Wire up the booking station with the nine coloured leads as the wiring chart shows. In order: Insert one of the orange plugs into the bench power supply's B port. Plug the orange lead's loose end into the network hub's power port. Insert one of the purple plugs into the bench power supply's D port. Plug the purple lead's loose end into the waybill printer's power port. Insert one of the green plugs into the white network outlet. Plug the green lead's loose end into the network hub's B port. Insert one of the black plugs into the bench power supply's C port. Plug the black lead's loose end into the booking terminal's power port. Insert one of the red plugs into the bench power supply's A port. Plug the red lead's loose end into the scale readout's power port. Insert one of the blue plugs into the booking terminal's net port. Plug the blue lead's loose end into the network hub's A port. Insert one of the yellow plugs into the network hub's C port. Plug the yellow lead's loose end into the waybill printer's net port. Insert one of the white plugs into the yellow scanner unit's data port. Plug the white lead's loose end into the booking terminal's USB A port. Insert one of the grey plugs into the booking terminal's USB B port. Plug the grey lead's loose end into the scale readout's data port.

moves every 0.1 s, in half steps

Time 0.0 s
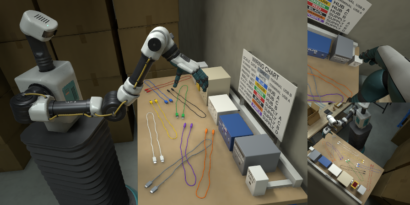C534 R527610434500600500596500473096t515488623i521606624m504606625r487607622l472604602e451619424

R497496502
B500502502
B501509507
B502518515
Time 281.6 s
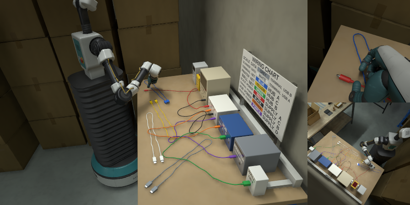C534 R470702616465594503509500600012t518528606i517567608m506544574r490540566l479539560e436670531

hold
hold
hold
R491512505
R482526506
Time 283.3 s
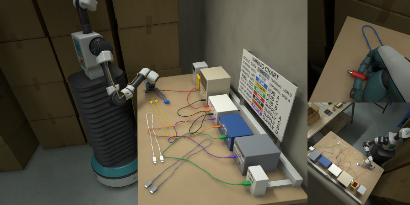C534 R465715617464593503509500600003t518533604i518560605m506544572r490540564l479539558e423679539

Rt500497502i500501502
Rt500502500i501495499m500500498r500501498l501500498
Rt501509496i502490495m500500497r500500497
Rt501510496i502490495m500500497r500500497
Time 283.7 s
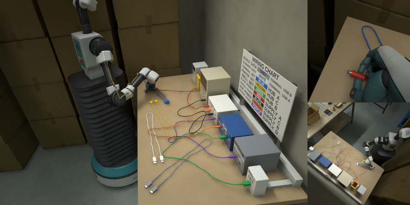C534 R465715617465593503509500600002t518534604i519557606m506544572r490540564l479539558e423679539

Rt500510497i501491497m500500497r500500497l501500497
Rm500500497r500500497
Ri501491496m500500497r500500497
Rt501510496m500500497r500500497l500500498
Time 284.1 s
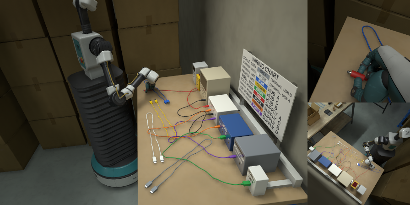C534 R465714617465593504509500600000t518535605i519557607m506544568r490540561l479539555e423679539

R501500502i502490495m500500497l500500498
R500488503m500500497r500501497l500501498
R501472502500502500500
R507452502498510501500t500508496i501492496m500501498l500501498
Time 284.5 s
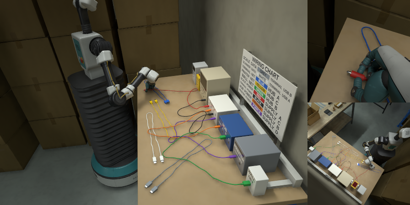C534 R465712617464593504510500600000t518535606i519557607m506544565r490541558l479540553e424678537

R515444503497522500500t500504498i500495498m500501498r500501498
R527452504496538501500t500503498i500496498l500501499
R537466504496550501500i501496498r499501499
R542478505494556502500r499502499l500501500
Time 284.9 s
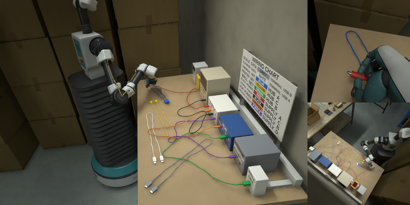C534 R470703617466593509533503594001t518535606i518557608m506545563r490542556l478541551e429672530

R543486506494558502500t501505498i501494497
R542488508494558502500t501506497i501493496
R542488508494558502500t501507497i501492496
R542490508494556502500t501508496i502492495
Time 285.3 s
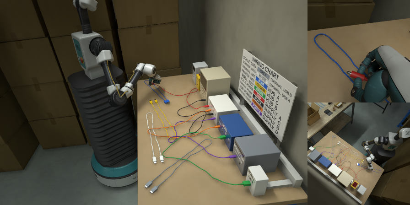C534 R479701619469593519567507574001t518535606i519557607m506545563r490543556l478542551e425677535

R542492505494556502500t501510495i502491495
R542492505495558504500
R542490505495558504500t502512494i502489494
R542490508494558505500
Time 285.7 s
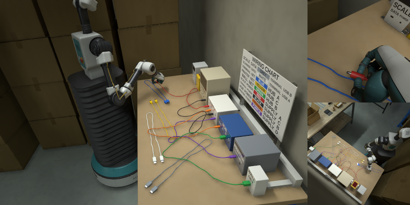C534 R488699619476593528591511541001t518535606i521557607m506545563r490543556l478542551e420685551

R542490508494556505500
R542492508497558505500
R541492506497558505500
R541490506498558507500
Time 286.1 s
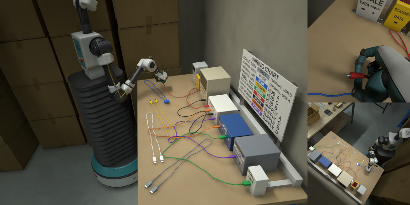C534 R497698621485593534599515501000t517535606i525555607m506545563r490543556l478542551e418690572

R541490506498556507500
R541490506499556506500
R541490506499556506500
R541490506499556506500t504512494i496489494
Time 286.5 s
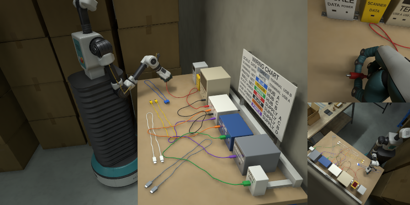C534 R505696621494592538593519468000t517535606i525555607m506545563r490543556l478542551e423689587

R541490506499558506500t505510495i496491495
R539490507502558506500t504507497i496494497
R539490507504558505500t502506497i497495497
R539488507504556505500t501506497
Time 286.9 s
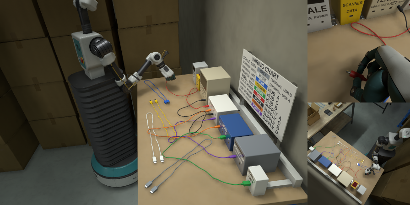C534 R515694623507592539568524430001t519534606i519556608m506545563r490543556l478542551e430686597

R539488507504556505500i500495498
R541488506504556505500i501496498
R539490507504556502500
R536488507504554502500i501495497
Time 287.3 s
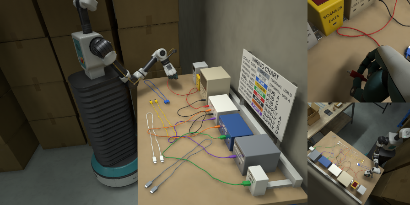C534 R525693624520591536535528411001t519535606i519557608m506545563r490543556l478542551e440680604

R531490506504548502500i501494497
R524490504503536500500i501495497
R518492504503526500500
R508494501503514500500
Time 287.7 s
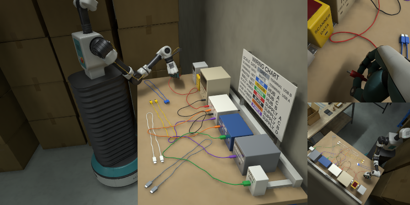C534 R531692625528590532509530405001t519535606i519557608m506545563r490543556l478542551e447676608

R501496502
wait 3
R497496500
hold
R496494498
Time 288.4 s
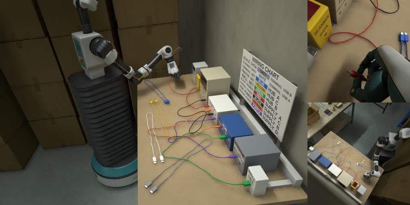C534 R531691625529590532507531405001t519535606i519557608m506545563r490543556l478542551e448675608

hold
hold
Rt500505498i501494497
hold
B501503500
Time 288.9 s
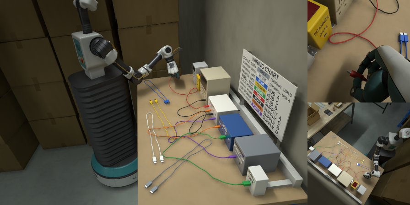C534 R531691624529590532507531405001t519535606i519557608m506545563r490543556l478542551e448675608

B505509500
B508513499
B506510499
hold
